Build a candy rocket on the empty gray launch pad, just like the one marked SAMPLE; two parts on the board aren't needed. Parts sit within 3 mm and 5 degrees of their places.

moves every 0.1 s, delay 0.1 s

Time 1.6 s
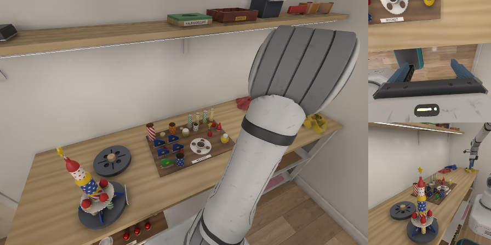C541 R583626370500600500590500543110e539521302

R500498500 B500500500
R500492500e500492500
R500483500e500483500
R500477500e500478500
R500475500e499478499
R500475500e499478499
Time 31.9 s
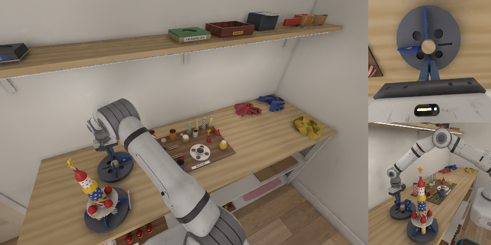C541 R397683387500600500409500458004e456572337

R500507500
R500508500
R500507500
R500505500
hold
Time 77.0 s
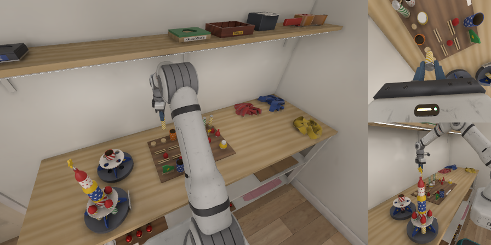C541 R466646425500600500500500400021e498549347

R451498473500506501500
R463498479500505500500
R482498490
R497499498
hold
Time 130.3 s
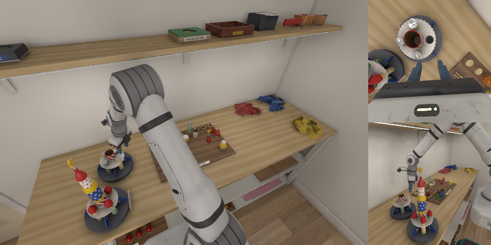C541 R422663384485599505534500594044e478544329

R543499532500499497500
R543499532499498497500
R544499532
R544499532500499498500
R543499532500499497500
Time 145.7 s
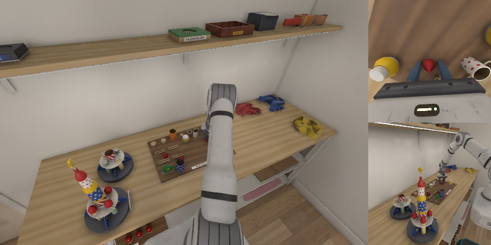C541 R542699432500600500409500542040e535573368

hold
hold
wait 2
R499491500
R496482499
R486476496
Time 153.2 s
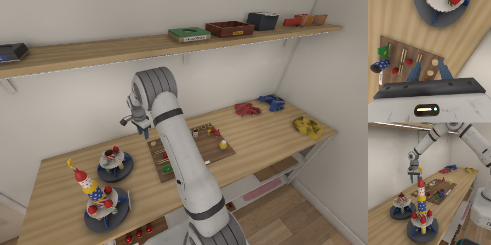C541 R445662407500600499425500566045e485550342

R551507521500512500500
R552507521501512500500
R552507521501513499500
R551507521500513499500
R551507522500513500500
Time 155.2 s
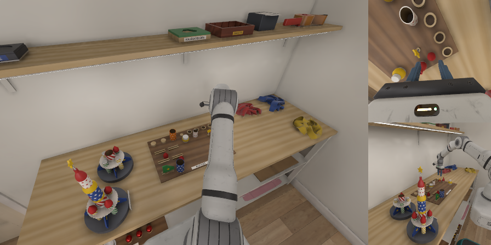C541 R550681453500600500507500600045e538581371

R501509500
R500504500
R500501500
hold
hold
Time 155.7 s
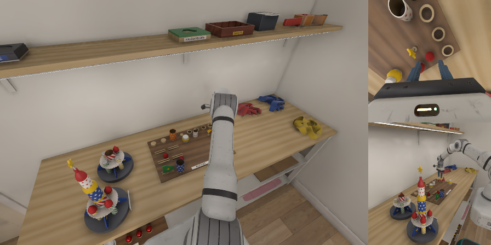C541 R551686454500600499508501600045e539585372

hold
hold
R499506500
R498512501
R498518501
R499521500
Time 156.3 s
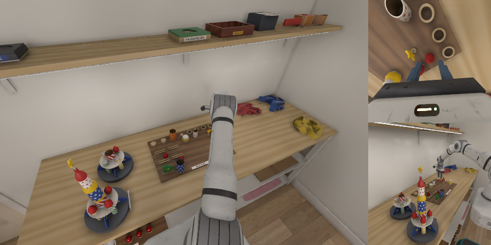C541 R551689454500600499508501600045e539587373

R500521499
R500518500501501500500
R500513500
R500508500
hold
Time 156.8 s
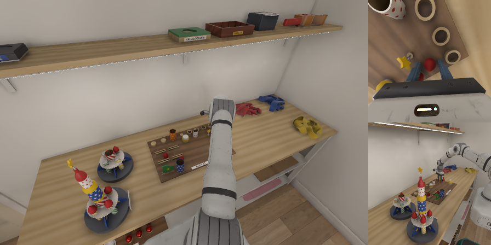C541 R551698454500600500509500600045e539593374

R500501500
R500500500500500500479
hold
hold
hold
hold
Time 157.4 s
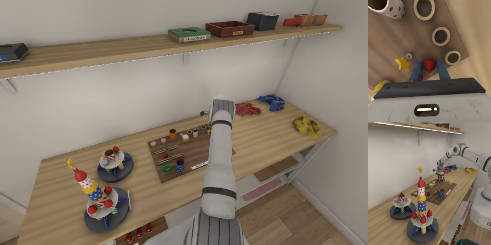C541 R551699454500600500509500600033e539594375

hold
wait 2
R500490500
R500479500
R500467499
R499462498
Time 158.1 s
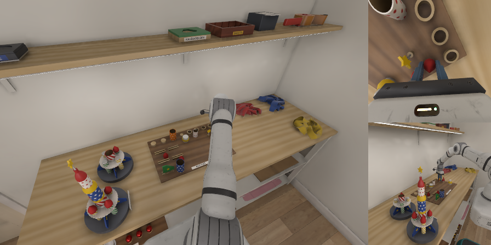C541 R551695454500600500509500600030e539591374

R497465498
R493474497
R484484492
R474490486500501500500
R463492480500502500500
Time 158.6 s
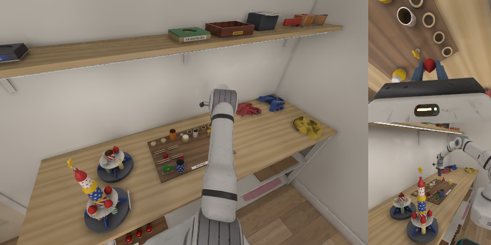C541 R547680452500600500509500600030e537579370

R456493476500503500500
R452493474500503500500
R452493473499503500500
R452493474499502500500
R452493474500502500500
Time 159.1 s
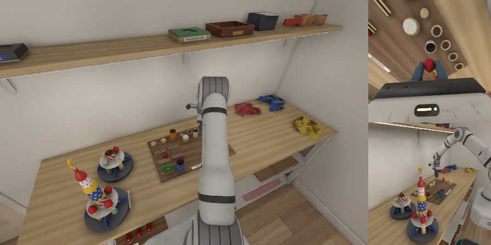C541 R525676439501600500514500599030e525564363

R452493474500503501500
R452493474500503501500
R453493474500503500500
R452493474499502500500
R452493474499502500500
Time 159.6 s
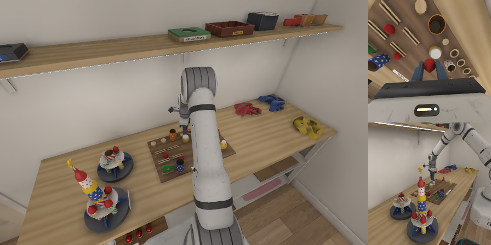C541 R499672425500600501519499598030e511553355

R453493474500503500500
R453493474500503501500
R452493474500503501500
R452493475
R452493474499502500500
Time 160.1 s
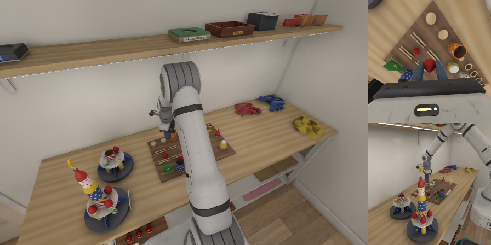C541 R474669411500600501524499597030e499548346

R452493474499503500500
R453493474500503500500
R453493474500503500500
R452493474500503501500
R452493474500502501500
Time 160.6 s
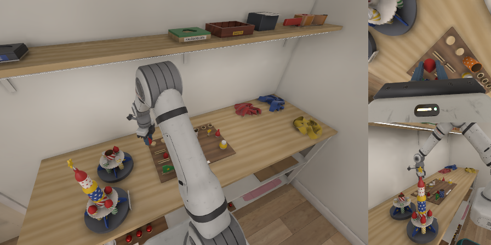C541 R449665396501600500528499596030e486545337

R453493474500502500500
R453493474500503500500
R453494475
R457497477500502501500
R464501480499502501500
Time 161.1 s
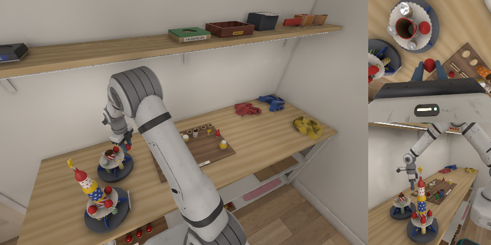C541 R423662382501600501533499594030e475546329

R475509486499502500500
R484516492500501500500
R492517496
R497511499
R501506500
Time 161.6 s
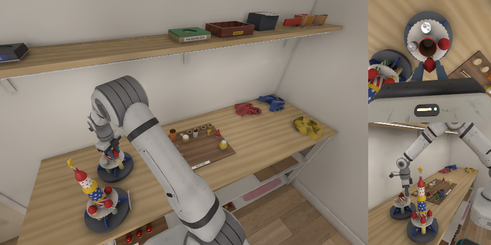C541 R411667374501600500535500594030e467551327

R501502500
hold
hold
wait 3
R501503500
R501506500
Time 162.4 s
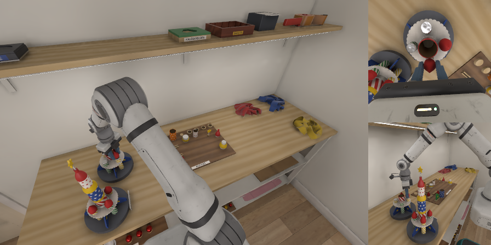C541 R411669374500600500535500594030e466551328

R501508500
R501508499
R501510499
R500510500
R500507500
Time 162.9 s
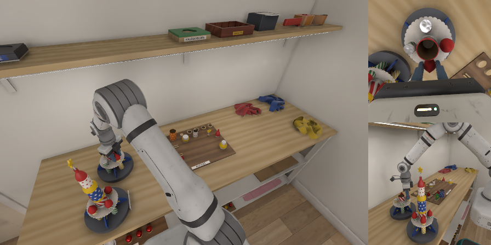C541 R412673374500600500535500594030e465553329

hold
hold
hold
R500500500500500500515
hold
hold
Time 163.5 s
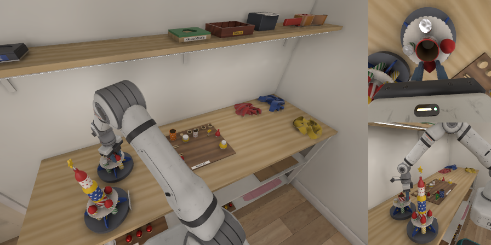C541 R411674374500600500535500594030e465554329

hold
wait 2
R500498500
R500490500
R500481500
R500474500
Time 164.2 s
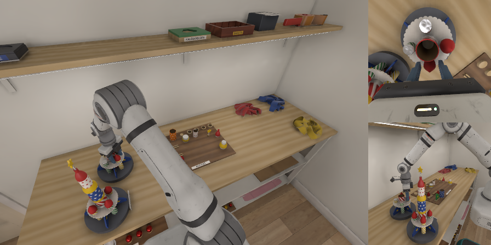C541 R412673374500600500535500594045e465553329

R501471500
R506473501500502500500
R514479502500504500500
R528490505500507500500
R540501508500510500506
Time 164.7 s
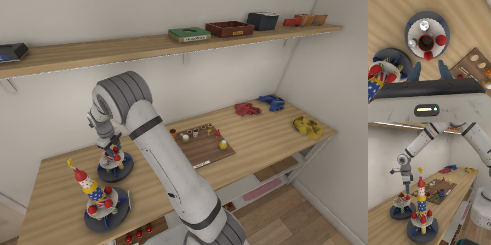C541 R414660375500600500538500593045e471546326

R549509510500512500500
R552512511500514500500
R554513510500514500500
R554513510500514500500
R554513510500514500500
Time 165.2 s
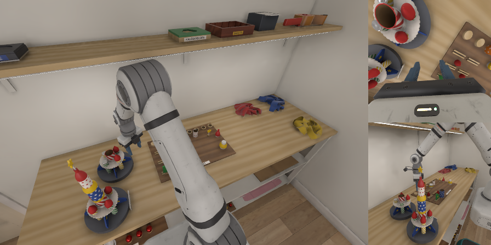C541 R439664381500600500557500582051e483541329

R554513511500514499500
R554513511500514499500
R554513510500514500500
R554513510500514500500
R553513510500514499500
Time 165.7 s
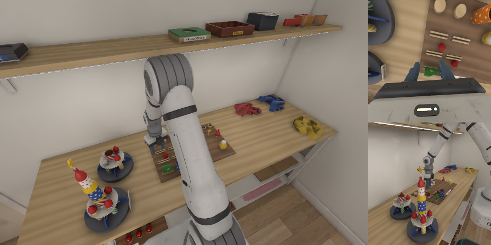C541 R468671387499600500577500564051e495540335

R551514510500513499500
R547516510500512500500
R537521507500509500500
R524523504500506499500
R511519502500503499500
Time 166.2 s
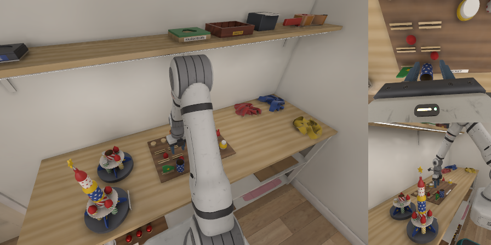C541 R493680393499600500589501545051e507543344

R503513501
R500507500
hold
hold
hold
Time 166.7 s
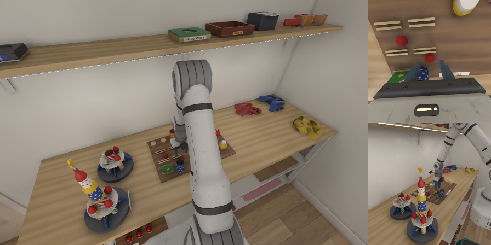C541 R496686393500600500590500543051e508547348

hold
R501508499
R501518498
R501525499
R500525500
R500520500
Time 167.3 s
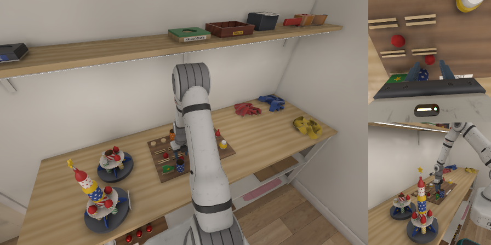C541 R497692393500600500590500543051e507551352

R500513500
R500506500
hold
hold
R500500500500500500473
hold
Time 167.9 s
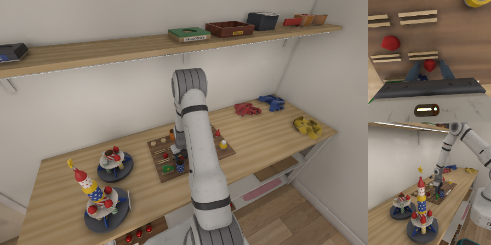C541 R497699393500600500590500543051e506555355

hold
hold
hold
hold
hold
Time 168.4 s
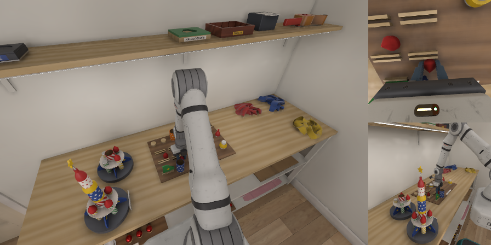C541 R497699393500600500590500543030e506556355

hold
R500490499
R497479499500501500500
R489469497500503500500
R478466495500505500500
R465469492500508500500
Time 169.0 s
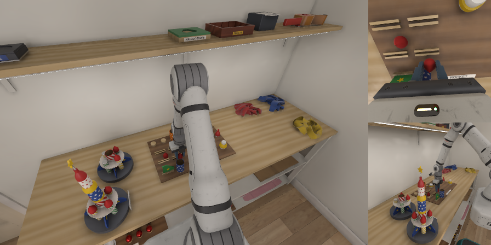C541 R493689392500600500592500540030e506550351

R455475490500510500500
R450479489500511500500
R450480489500511500500
R450480488500512501500
R450480489500512501500
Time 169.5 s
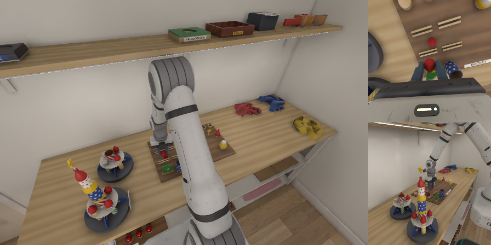C541 R469676386501600500598499522030e495542339

R449480489499511501500
R449481489499511500500
R450481489500512500500
R450480488500512501500
R450480488500512501500
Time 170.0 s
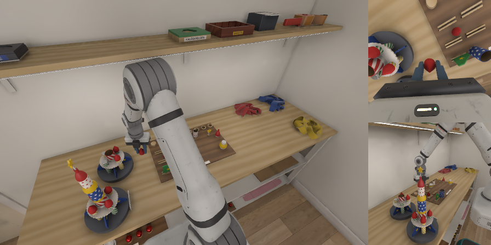C541 R442666379500600500600500500030e484541330

R450481489500511500500
R453485490500510500500
R455489490499510501500
R454493490499511501500
R451497489500511500500
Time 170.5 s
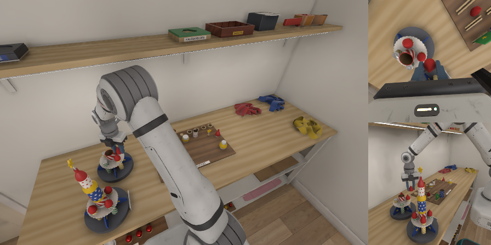C541 R416658373500600499598500480030e474543324

R456504490500510500500
R465511492500508501500
R478519495500505501500
R488524497500503500500
R495521499
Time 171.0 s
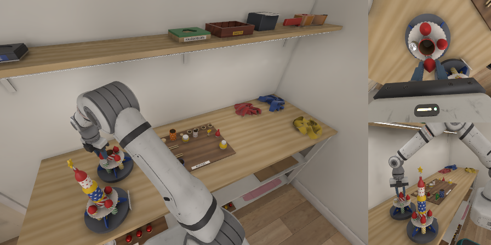C541 R398663368500600499594500466030e462552324

R499514500
R500506500
hold
hold
hold
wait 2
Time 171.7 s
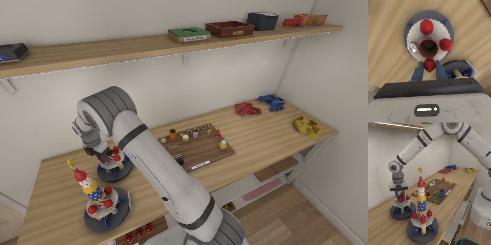C541 R397668368500600499594500465030e459556325

hold
R501502499
R501505499
R501507499
R500506499
R500506499
R500507500501500501500
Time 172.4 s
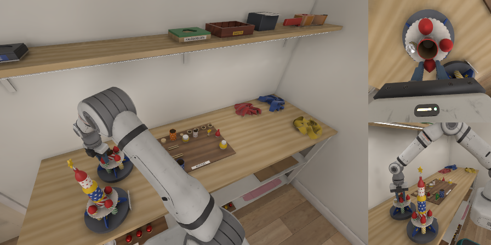C541 R397671368500600499594500465030e459557325

R500509500
R501508500500500500500
R500505500
hold
hold
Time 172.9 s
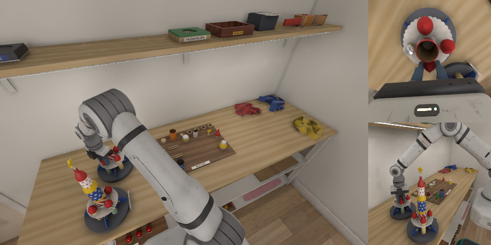C541 R397674368499600500594501465030e458558326

hold
R500500500500500500515
hold
hold
hold
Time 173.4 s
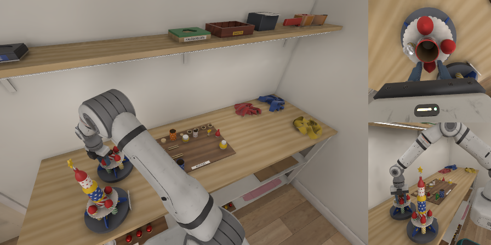C541 R397675368499600500594500465044e458558326

R500498500
R500491500
R500482500
R501475500
R501473500
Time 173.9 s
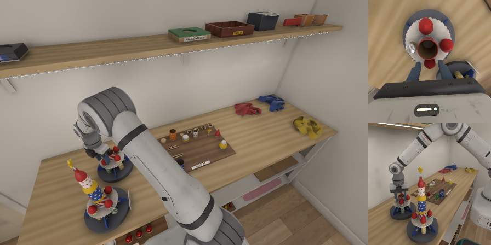C541 R397670368499600500594501465045e459556325

R505473501
R511477504500499500500
R524486509500497500500
R535496513500496500500
R544504516500496500500
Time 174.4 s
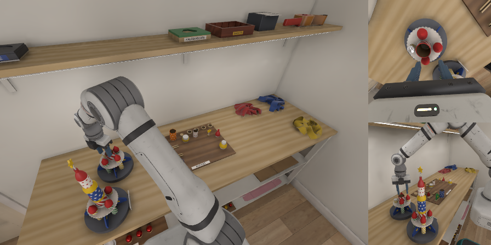C541 R405659371499600500595501468045e465549323

R548509518500496500500
R550512519500495499500
R549513519500494499500
R549513518500495499500
R549513518500495500500
